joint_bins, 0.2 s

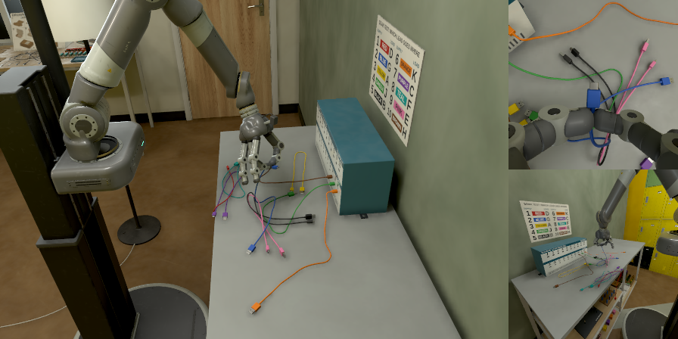R joints -11 30 13 121 127 -48 47, 566 59 183, 32 -41 -85, -74 -67 5, 0, tips 0 -11 159, 30 95 176, 0 9 162, -30 95 176. Torso joints 890. Base. Camera 510 -1015 893, 0 83 -55, 100 -4 -5

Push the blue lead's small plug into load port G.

118 135 127 124 101 131 131 0 128 128 128 128 128 128 128 128 128 128 128 128 128 128 128 128
